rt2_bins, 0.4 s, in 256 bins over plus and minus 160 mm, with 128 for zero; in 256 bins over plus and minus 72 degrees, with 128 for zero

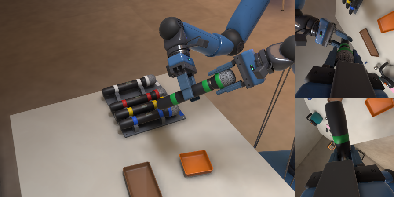R 631 -3 292, 21 77 -60, -72 -29 -63, 38. L 572 37 342, 66 -56 -50, -2 65 -76, 47. Base. Camera 1148 652 916, -39 -70 -60, -85 52 -5

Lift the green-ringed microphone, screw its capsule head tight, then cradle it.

0 128 128 128 128 128 128 177 128 129 128 149 112 112 159 128 128 128
